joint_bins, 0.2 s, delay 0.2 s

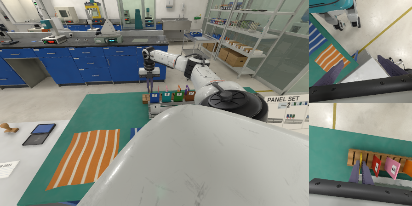R joints 64 72 -61 58 -99 89 42, 441 -629 92, 0 0 -100, -84 -54 0, 10. L joints 128 40 -101 103 -59 97 -118, 405 173 338, 0 0 -100, 0 100 0, 128. Torso joints 395. Base. Head -62 42. Camera 109 -74 551, 35 -66 -67, -88 -47 0

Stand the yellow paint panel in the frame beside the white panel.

133 129 129 130 127 134 129 0 128 128 128 128 128 128 128 255 128 128 128 128 128 128
